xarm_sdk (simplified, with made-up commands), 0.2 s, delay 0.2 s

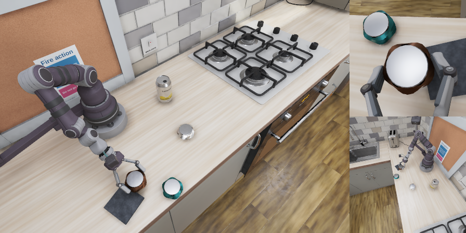R 310 -81 64, 65 16 -74, 24 -97 0, 64. Camera 600 -148 671, -48 42 -77, 71 71 -5
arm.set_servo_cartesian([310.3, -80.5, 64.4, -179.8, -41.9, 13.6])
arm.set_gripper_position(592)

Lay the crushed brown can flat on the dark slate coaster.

arm.set_servo_cartesian([311.1, -92.5, 63.4, -179.7, -42.2, 11.8])
arm.set_gripper_position(502)
